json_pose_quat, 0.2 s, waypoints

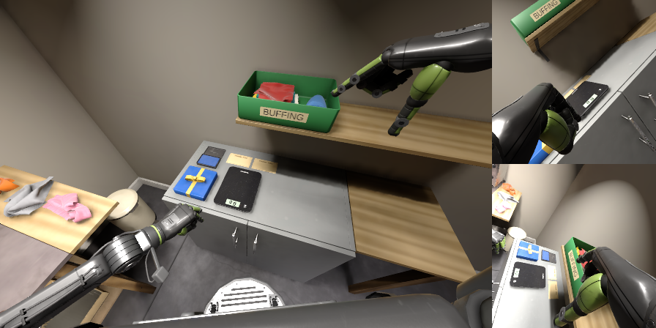R 350 -240 1293, 19 18 -96, 71 66 26, 72, tips 15 -12 123, 15 106 124, 6 44 75, -10 40 66, -21 39 59. L 346 133 892, 34 -34 -88, -63 61 -48, 0, tips 21 -44 81, 17 -48 125, 6 -43 74, -10 -40 66, -22 -39 60. Base. Camera 100 -7 1446, 67 -5 -74, -8 -100 0
{"right": {"position": [0.350, -0.240, 1.293], "rotation": [0.052, 0.396, 0.909, 0.122], "gripper": 0.072, "thumb": [0.015, -0.012, 0.123], "index": [0.015, 0.106, 0.124], "middle": [0.006, 0.044, 0.075], "ring": [-0.010, 0.040, 0.066], "little": [-0.021, 0.039, 0.059]}, "left": {"position": [0.346, 0.133, 0.892], "rotation": [0.093, -0.376, 0.894, -0.228], "gripper": 0.000, "thumb": [0.021, -0.044, 0.081], "index": [0.017, -0.048, 0.125], "middle": [0.006, -0.043, 0.074], "ring": [-0.010, -0.040, 0.066], "little": [-0.022, -0.039, 0.060]}, "base": [0.000, 0.000, 0.000]}

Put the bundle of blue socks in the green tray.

{"right": {"position": [0.334, -0.243, 1.292], "rotation": [0.054, 0.407, 0.903, 0.126], "gripper": 0.071}, "left": {"thumb": [0.022, -0.046, 0.081], "index": [0.017, -0.047, 0.124]}}
